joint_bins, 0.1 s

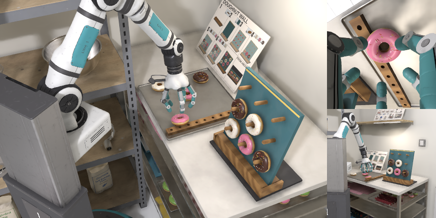R joints 18 30 115 -22 42 25, 474 -198 96, -16 -21 -96, 90 -44 -5, 73, tips 0 -45 147, 42 -14 147, 26 36 147, -26 36 147, -42 -14 147. Torso joints 734. Base. Camera -563 -835 1146, 62 43 -66, 54 -84 -3

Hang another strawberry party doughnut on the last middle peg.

127 130 127 127 129 129 151 128 126 128 131 127 128 130 130 128 126 130 128 126 127 128 128 128 128 128
